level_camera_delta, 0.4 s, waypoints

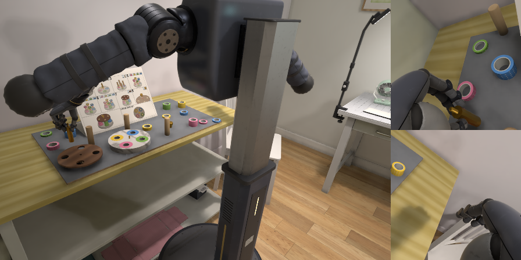R 267 290 1321, 0 100 0, -64 0 77, 96, tips 15 -12 123, 21 106 124, 4 106 125, -13 107 122, -28 104 102. L -482 443 847, 0 100 0, 99 0 -13, 12, tips 15 -35 123, 24 -63 125, 6 -61 124, -10 -43 56, -22 -42 51. Base. Camera 550, 2 45 89, 100 -4 0

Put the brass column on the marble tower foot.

R501500500500500500500 L583474480500509499488t502492497i498507498m500503499r499500500l500500500 B500500500
